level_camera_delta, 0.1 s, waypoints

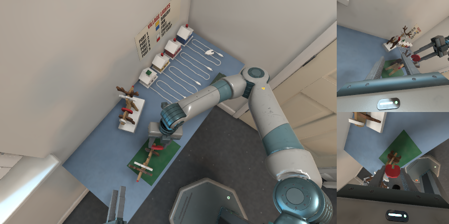R -43 904 130, -25 94 -25, 97 25 -3, 55. L -205 920 -64, 1 33 94, 59 -76 26, 62. Base. Camera 1119, 1 95 30, 100 -1 0

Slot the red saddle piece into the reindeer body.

R479509482477518490490 L500500500501500499500 B500500501
